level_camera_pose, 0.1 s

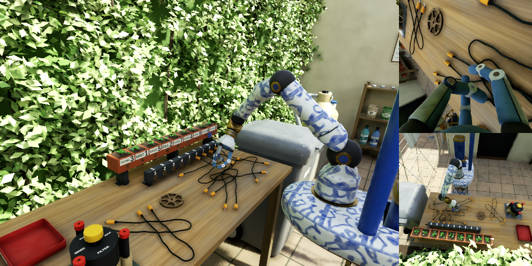R 102 517 1066, -41 79 -46, 53 61 58, 24, tips 0 29 102, 13 8 146, -13 8 147. Base. Camera 602, 1 32 95, 100 -4 0
R525629517459579454553561558024t500500500i500500500m500500500 B500500500

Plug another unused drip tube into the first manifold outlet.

R522631505470579447541561568024
